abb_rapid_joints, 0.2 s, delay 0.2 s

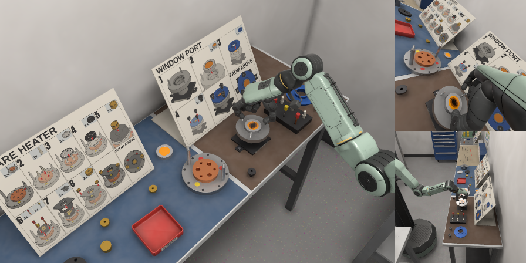R joints 0 28 90 24 -89 -37, 701 93 986, 0 0 -100, 74 68 0, 38, tips 20 17 138, 20 95 139, 8 53 89, -13 48 80. Torso joints 716. Camera 90 686 1899, 55 -34 -76, -53 -85 0
MoveAbsJ [0.4,28.1,89.8,24.3,-89.3,-37.1], vmax, fine, tool0;
g_MoveTo 37.9;
Set_thumb [19.6,16.8,137.6];
Set_index [20.0,95.1,139.1];
Set_middle [7.8,52.6,89.5];
Set_ring [-13.3,48.2,79.6];
Set_torso [715.7];

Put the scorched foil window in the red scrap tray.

MoveAbsJ [0.6,27.0,88.1,24.4,-86.8,-38.4], vmax, fine, tool0;
Set_thumb [19.8,16.6,137.4];
Set_index [20.5,95.1,139.0];
Set_middle [7.8,52.2,88.9];
Set_ring [-13.3,48.2,79.7];
